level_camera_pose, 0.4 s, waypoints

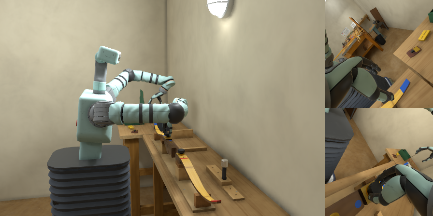R 27 445 1592, 0 100 -2, -56 1 83, 26, tips 13 20 104, 18 59 105, 3 58 106. L -52 365 2005, 1 100 0, 98 -1 17, 58, tips 13 -4 105, 17 -74 105, 3 -75 106. Base. Camera 583, 0 18 98, 100 1 0
R507611648500600498444501583026t500500500i500500500m500500500 L487591751501600500598499517058t500500500i500500500m500500500 B500500500

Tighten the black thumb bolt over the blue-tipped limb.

R507611648500600500487500599012t502521494i499489497m500493498 L487591751501600501598499517058
